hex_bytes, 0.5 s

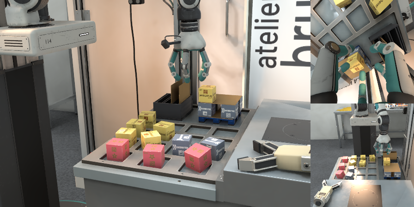R 108 283 1274, 2 100 -1, 35 0 94, 67, tips 0 -42 147, 39 -13 147, 24 34 146, -24 34 147, -39 -13 146. Base. Camera 446, -1 28 96, 100 4 0

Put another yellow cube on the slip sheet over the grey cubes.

C8453F9357EE8006E591C8008008008008008008097FD80D7F37FD7FF800800800800800800
